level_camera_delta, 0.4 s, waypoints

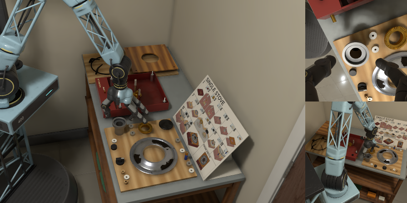R -67 1120 1178, 0 100 -1, 99 -1 -11, 84, tips 0 -55 176, 30 124 157, 0 52 178, -30 123 158. Base. Camera 1247, 5 65 75, 100 -8 0

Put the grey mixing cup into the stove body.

R501543500500500501499t500500500i500500500m500500500r500501499
